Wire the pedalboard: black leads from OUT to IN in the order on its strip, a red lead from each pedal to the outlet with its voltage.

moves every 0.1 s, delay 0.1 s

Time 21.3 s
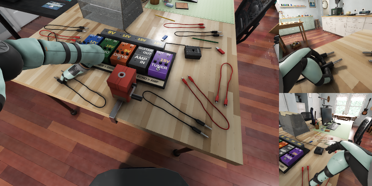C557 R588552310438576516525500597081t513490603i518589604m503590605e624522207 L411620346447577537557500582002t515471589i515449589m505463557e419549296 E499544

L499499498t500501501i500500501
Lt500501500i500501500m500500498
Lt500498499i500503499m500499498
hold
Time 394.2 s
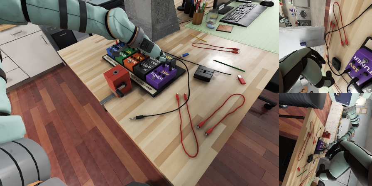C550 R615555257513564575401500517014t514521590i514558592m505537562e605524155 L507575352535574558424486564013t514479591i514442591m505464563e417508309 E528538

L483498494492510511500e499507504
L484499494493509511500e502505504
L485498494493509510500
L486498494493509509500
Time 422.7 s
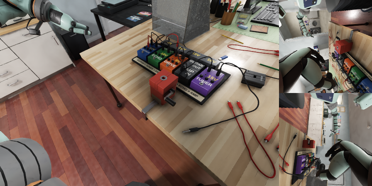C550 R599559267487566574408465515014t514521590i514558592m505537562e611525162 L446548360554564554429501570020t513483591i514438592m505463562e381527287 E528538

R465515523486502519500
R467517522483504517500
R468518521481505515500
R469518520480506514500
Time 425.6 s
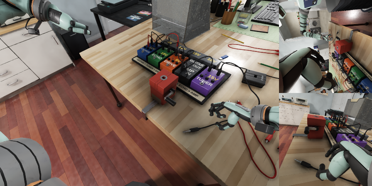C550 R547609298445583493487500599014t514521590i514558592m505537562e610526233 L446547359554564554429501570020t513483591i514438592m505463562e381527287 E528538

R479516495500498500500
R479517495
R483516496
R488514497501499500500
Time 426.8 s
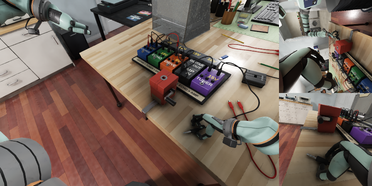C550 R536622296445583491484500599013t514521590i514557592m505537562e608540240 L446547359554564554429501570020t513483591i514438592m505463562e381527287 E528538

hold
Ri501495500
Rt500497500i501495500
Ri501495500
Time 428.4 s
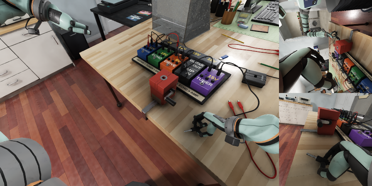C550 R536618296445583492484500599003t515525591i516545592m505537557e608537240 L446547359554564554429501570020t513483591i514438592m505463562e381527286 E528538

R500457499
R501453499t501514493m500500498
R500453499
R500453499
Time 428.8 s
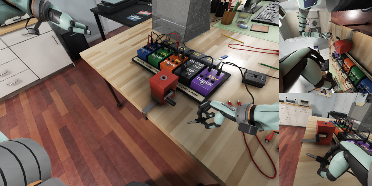C550 R536599296445583492484499599003t514525591i516545592m505537555e605520236 L446547359554564554429501570020t513483591i514438592m505463562e381527286 E528538

R500456499t502514492m500501498
R500467498
R500478498
R501489499
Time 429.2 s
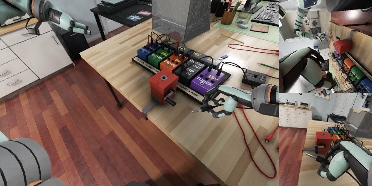C550 R536583296445583492484500599003t515526591i516545592m505538553e599504230 L446547359554564554429501570020t513483591i514438592m505463562e381527287 E528538

hold
hold
hold
R500497499502499500500
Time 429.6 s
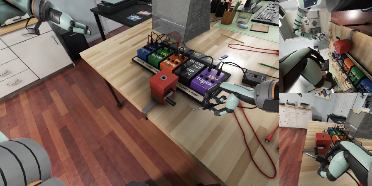C550 R536582296445583491484500599003t515526591i516546592m505538552e598502229 L446547359554564554429501570020t513483591i514438592m505463562e381527287 E528538

R500496500504497500500
R502495500508493500500
R503493501512490500500
R503491502516488499500
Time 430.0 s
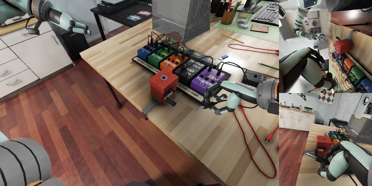C550 R537580297446584496475488596003t515526591i516546592m505538552e603506227 L446547359554564554429501570020t513483591i514438592m505463562e381527287 E528538

R503490503518486499500
R504489503519486500500
R504489504520486500500e522538492
R504490504520486499500
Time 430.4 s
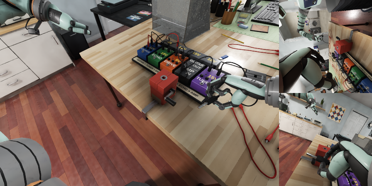C550 R538576300447584509455463581003t515526591i516546592m505538552e612520223 L446547359554564554429501570020t513483591i514438592m505463562e381527287 E528538

R505491503520486498500
R505491503521486499500
R505491505521486499500
R505491505521486498500
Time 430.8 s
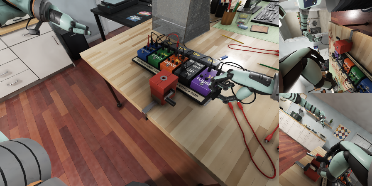C550 R540573302447582522440445558003t515526591i516545592m505538552e616530221 L446548360554564554429501570020t513483591i514438592m505463562e381527287 E528538

R504491504521487498500
R504492504521487498500
R505492505521487498500
R505493506521488497500
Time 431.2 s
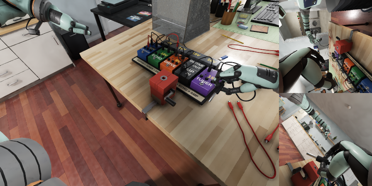C550 R542570305444574536429434525003t515526591i516545592m505538552e618542222 L446548360554564554429501570020t513483591i514438592m505463562e381527287 E528538

R505493506521488496500
R505493506521488496500
R506494507522488496500
R506495507522489495500
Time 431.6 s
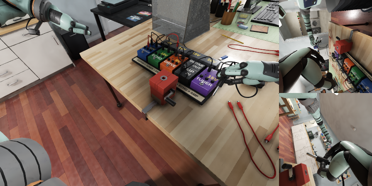C550 R544567309440564548424436490003t515526591i516545592m505538552e617549225 L446548360554564554429501570020t513483591i514438592m505463562e381527287 E528538

R506496508521489494500
R507497509520490494500
R507497509520490493500
R508499510520490491500
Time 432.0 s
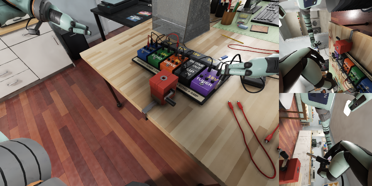C550 R547565314437553556423452459003t515526591i516545592m505538552e614553231 L446548360554564554429501570020t513483591i514438592m505463562e381527287 E528538

R508501511519490489500
R509502513518491487500
R510504514516492486500
R509505513512493487500
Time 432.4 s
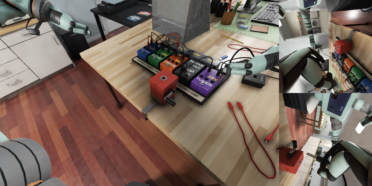C550 R552567321437548561425484435003t515526591i516546592m505538552e609550239 L446548359554564554429501570020t513483591i514438592m505463562e381527287 E528538

R507505511508494488500
R505504507505496490500
R504502504503498493500
hold
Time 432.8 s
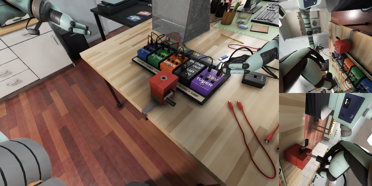C550 R554569325439551561429500430003t515526591i516546592m505538552e606547243 L446548359554564554429501570020t513483591i514438592m505463562e381527286 E528538

hold
hold
hold
hold
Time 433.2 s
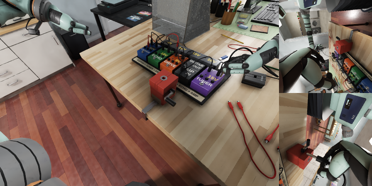C550 R554569325440551561429501430003t515526591i516546592m505538552e605547244 L446548359554564554429501570020t513483591i514438592m505463562e381527286 E528538

Rt500514492
hold
hold
hold
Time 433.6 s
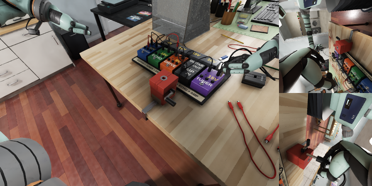C550 R554569325440551561429501430003t514526591i516546592m505538552e605547244 L446548359554564554429501570020t513483591i514438592m505463562e381527286 E528538

B505503500
B514510500
R500500501 B525517500
B535524500
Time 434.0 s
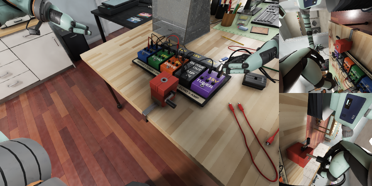C549 R555569326440551562429501430003t514526591i516546592m505538552e605547247 L447547360554564555429500570020t513483591i514438592m505463562e381527290 E528538

B543529500
B548532499
Rt503516492i504483489 B549533499
B548533500
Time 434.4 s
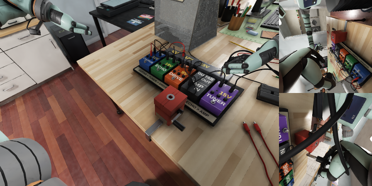C550 R554570325440552561429501430003t514526591i516546592m505538552e606547241 L446548360554565554429501570020t513483591i514438592m505463562e382527283 E528538

B544530500
B537525500
B528519500
B517512500
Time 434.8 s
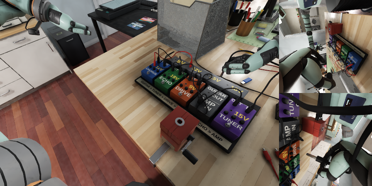C550 R554570324440552561429501430003t515526591i516545592m505538552e606546242 L446548359554565554429501570020t513483591i514438592m505463562e381527284 E528538

hold
hold
hold
hold
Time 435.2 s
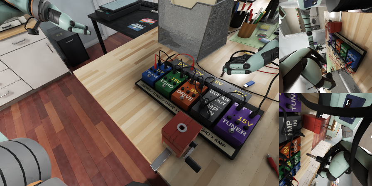C550 R555569325440551561429501430003t515526591i516545592m505538552e606547244 L446547359554564555429500570020t513483591i514438592m505463562e381528287 E528538

hold
hold
hold
hold
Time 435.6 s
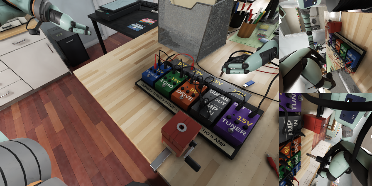C550 R554570325440552561429501430003t515526591i516545592m505538552e605547244 L446548359554565554429501570020t513483591i514438592m505463562e381527286 E528538

hold
hold
hold
hold
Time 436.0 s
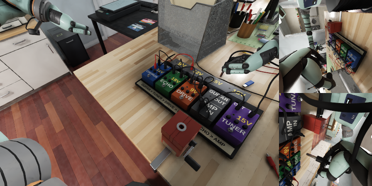C550 R554569325440551561429501430003t515526591i516545592m505538552e606547244 L446547359554564554429501570020t513483591i514438592m505463562e381527287 E528538

hold
hold
hold
hold
hold
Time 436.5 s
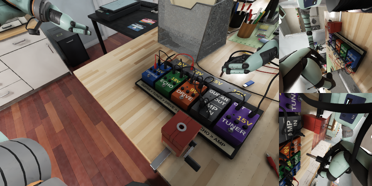C550 R554569325440551561429501430003t515526591i516545592m505538552e606547244 L446548359554564554429501570020t513483591i514438592m505463562e381527286 E528538

hold
R501503498
R502509497
R503516497
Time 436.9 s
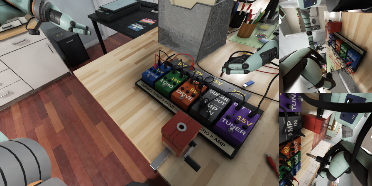C550 R555571325440551561429501430003t515526591i516545592m505538552e606548244 L446548359554564554429501570020t513483591i514438592m505463562e381527286 E528538

R504522497
R504524497
R504523497
R502520498500500499500
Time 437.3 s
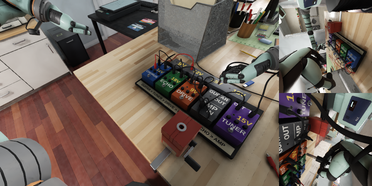C550 R556580324440551561429501430003t515526591i516545592m505538552e606552243 L446548359554564554429501570020t513483591i514438592m505463562e381527286 E528538

R501518498
R500516498
R500515498
R500511498
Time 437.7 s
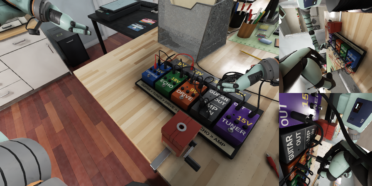C550 R556589324440552561429501429003t515526591i516545592m505538552e606556243 L446548359554564554429501570020t513483591i514438592m505463562e381527286 E528538

R500507498
hold
hold
hold
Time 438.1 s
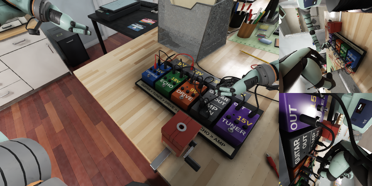C550 R556593324440552561429501429003t515526591i516545592m505538552e605558243 L446548359554564554429501570020t513483591i514438592m505463562e381527286 E528538

R500501499499500500500
R499504500
R498504500
R496503499
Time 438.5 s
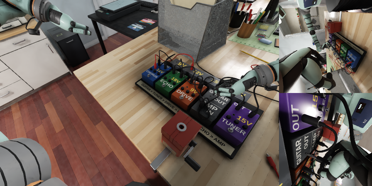C550 R556594325440553560429501429003t515526591i516545592m505538552e605559244 L446548359554564554429501570020t513483591i514438592m505463562e381527286 E528538

R495502499
R496502499
R498502499
R501502499
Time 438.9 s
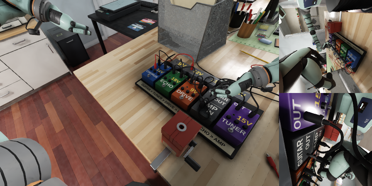C550 R554596325440553560429501429003t515526591i516545592m505538552e604560245 L446548359554564554429501570020t513483591i514438592m505463562e381527286 E528538

R502503499
R502502499
hold
R501499499
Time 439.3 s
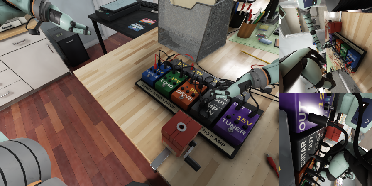C550 R555597325440553560429501429003t515526591i516545593m505538552e604561245 L446548359554564554429501570020t513483591i514438592m505463562e381527286 E528538

hold
hold
hold
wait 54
R500503499
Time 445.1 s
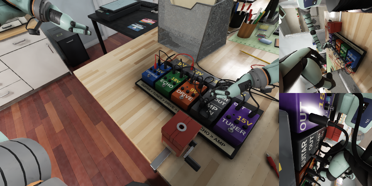C550 R555598325440553560429501429003t515526591i516545593m505538552e604561245 L446548359554564554429501570020t513483591i514438592m505463562e381527287 E528538

R500507499t502523486i506478481m500500501
R500509498t503526482i507475477
R501510498t503527482
R501509499
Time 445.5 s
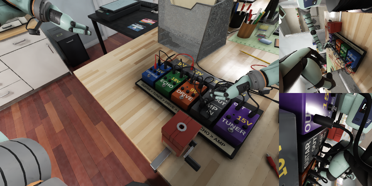C550 R555601325440553560429501429003t515526590i516546593m505538553e603563246 L446548360554564554429501570020t513483591i514438592m505463562e382527287 E528538

R501510499i507474476
R501510499
R500509500
R500507500
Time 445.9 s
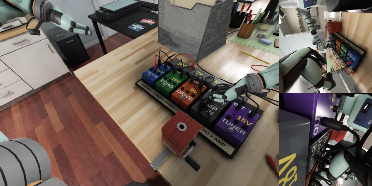C550 R555603326440553560429500429003t514527591i515546593m505538553e602564246 L446548360554564554429501570020t513483591i514438592m505463562e382527287 E528538

R500508500
hold
hold
hold
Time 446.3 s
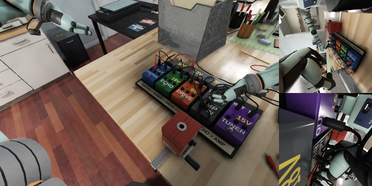C550 R555604326440553560429500429002t513527590i515546593m505538553e602564247 L447548360554564554429501570020t513483591i514438592m505463562e382527288 E528538

R501505499
R501502498
R500500498
R500498498
R500497498
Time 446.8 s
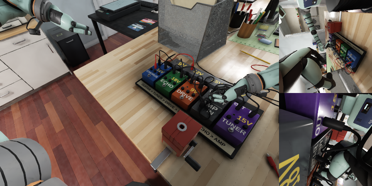C550 R555603325440553560429500429002t514527590i515546593m505538553e602564246 L447548360554564554429501570020t513483591i514438592m505463562e382527287 E528538

R500496498
hold
hold
Rt502521487i505478483
Rt501508496i502491495
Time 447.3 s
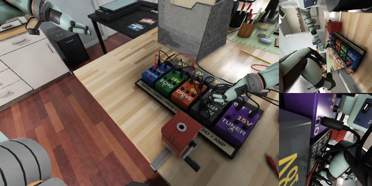C550 R555603325440553560429500429002t515527591i515546593m505538553e602564245 L446547359554564554429501570020t513483591i514438592m505463562e381527286 E528538

Rt500499500i499500500
Rt500499500i500501500
Rt499498499i499501499
Rt499498499i499501499
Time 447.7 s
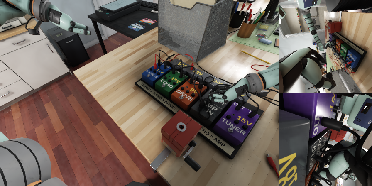C550 R555603325440553560429501429006t515524591i516548594m505538553e602564245 L446547359554564554429501570020t513483591i514438592m505463562e381527286 E528538

Rt499495499i499506498m500500501
Rt499492500i499512498m500499504
Rt499495500i499509499m500500505
Rt499500500i500504500m500500505
